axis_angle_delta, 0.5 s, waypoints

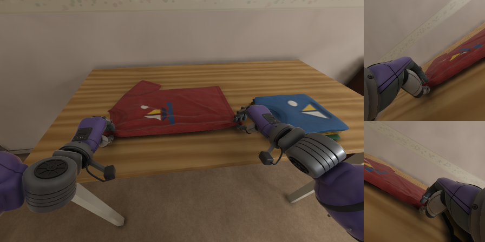R 525 -240 24, 55 15 -82, 82 4 56, 9, tips 15 36 124, 22 60 125, 4 60 125, -12 60 122. L 523 190 24, 57 1 -82, -82 0 -57, 12, tips 15 -34 124, 21 -61 125, 4 -62 125, -12 -62 121. Base. Head -6 45. Camera 207 -9 374, 70 -7 -71, -11 -99 0

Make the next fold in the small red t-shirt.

right position: -0.7 0.1 0.2; rotation: -0.13 0.99 0.01 3.8; gripper: 2.6; thumb: 0.0 -1.1 0.1; index: -0.1 0.9 0.0; middle: 0.0 0.8 0.0; ring: 0.0 0.9 0.0
left position: -0.7 0.0 0.2; rotation: -0.06 1.00 0.00 4.1; gripper: 3.0; thumb: -0.1 1.1 0.0; index: 0.0 -0.7 0.0; middle: 0.0 -0.7 0.0; ring: 0.0 -0.8 0.0
